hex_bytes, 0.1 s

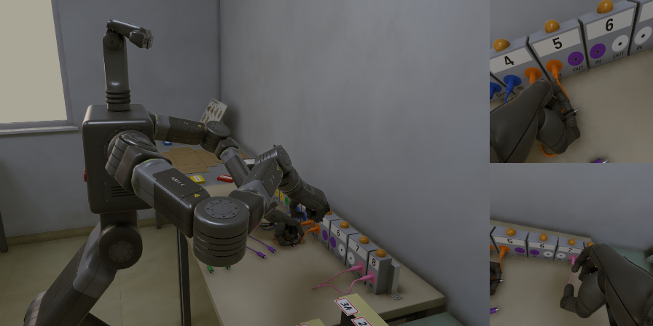R 176 459 954, 1 95 31, 100 0 -2, 12, tips 17 28 106, 18 66 108, 6 43 74, -10 40 66, -21 39 59. L 161 657 1142, 15 94 -32, -91 1 -41, 0, tips 18 -37 104, 19 -60 107, 6 -44 66, -10 -40 59, -21 -40 53. Base. Camera 652, 0 30 95, 100 -1 0

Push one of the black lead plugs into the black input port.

800800800800800800DFC800800800800800800800800800800800800800800800800800800800800800FFF8008008008008008008008008008017F57F1800800800800800800
